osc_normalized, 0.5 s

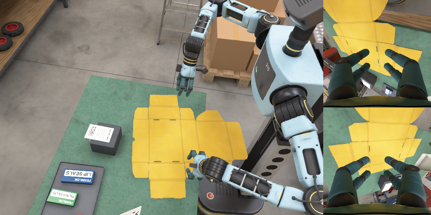R 411 -53 189, 11 39 -92, -14 92 37, 32, tips 19 -24 130, 19 24 130, -19 24 130, -19 -24 130. L 356 282 117, 23 -48 -85, 3 87 -49, 33, tips 19 24 130, 19 -25 130, -19 -25 130, -19 25 130. Base. Camera 511 811 1135, -1 -62 -78, -100 -6 6

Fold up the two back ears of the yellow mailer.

[-0.092, -0.192, -0.403, 0.161, -0.046, 0.042, 0.29, 0.000, 0.000, 0.000, 0.000, 0.000, 0.000, 0.000, 0.000, 0.000, 0.000, 0.000, 0.000, -0.002, -0.002, -0.148, 0.000, 0.000, 0.000, 0.28, 0.000, 0.000, 0.000, 0.000, 0.000, 0.000, 0.000, 0.000, 0.000, 0.000, 0.000, 0.000, 0.000, 0.000, 0.000]
